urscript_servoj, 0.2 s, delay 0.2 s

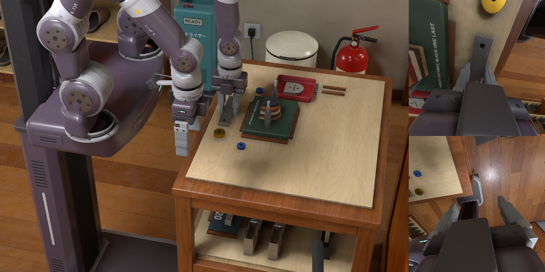R joints -3 -13 29 125 0 40 3, 298 -175 194, -1 0 -100, 0 -100 0, 94. L joints 4 12 48 113 0 7 -94, 313 207 23, -1 0 -100, -100 1 1, 32. Torso joints 683. Base. Camera 659 -1408 1162, -20 77 -60, 97 25 -1
servoj([-0.0587, -0.2304, 0.5021, 2.1764, -0.0023, 0.6985, 0.0605]) # right
rq_move(0) # right
servoj([0.0727, 0.2100, 0.8323, 1.9790, -0.0011, 0.1273, -1.6474]) # left
rq_move(169) # left
set_torso([0.683])
set_base([0.000, 0.000, 0.0000])

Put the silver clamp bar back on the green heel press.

servoj([-0.0582, -0.2314, 0.5020, 2.1773, -0.0021, 0.6984, 0.0598]) # right
servoj([0.0717, 0.1895, 0.8221, 1.9937, -0.0062, 0.1435, -1.6414]) # left
rq_move(197) # left
